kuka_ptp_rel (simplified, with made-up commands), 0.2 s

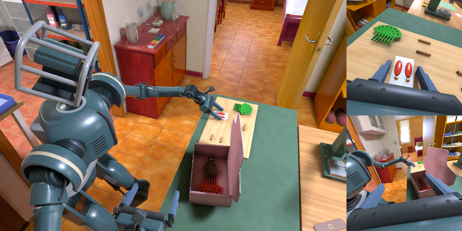R joints 24 59 10 109 -44 81 -49, 381 -251 1145, 11 98 -18, 99 -10 8, 110. L joints 17 52 -9 96 -131 49 7, 586 414 883, 81 -8 -58, -10 -99 0, 67. Torso joints 348. Base. Camera 491 -570 1720, -13 74 -66, 99 15 -2

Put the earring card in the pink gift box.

R: PTP_REL {A1 -0.04, A2 0.01, A3 0.06, A4 0.02, A5 0.02, A6 0.01, A7 0.00}
L: PTP_REL {A1 0.21, A2 0.10, A3 0.00, A4 0.08, A5 0.15, A6 0.33, A7 0.07}
L: GRIP(45.0)
